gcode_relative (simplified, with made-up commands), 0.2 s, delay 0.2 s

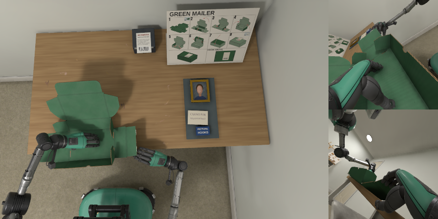R 493 -231 820, 36 87 -33, -3 36 93, 52, tips 15 13 124, 21 81 125, 4 80 125, -13 81 122, -27 83 109. L 540 41 816, -6 -4 -100, -12 99 -3, 96, tips 15 8 122, 21 -104 125, 4 -106 125, -13 -107 122, -28 -104 102. Base. Camera 526 -355 1928, 18 0 -98, 0 -100 0

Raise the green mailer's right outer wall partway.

T1 G91 G1 X10.5 Y19.7 Z17.5 A-3.9 B3.2 C2.4 S52.1
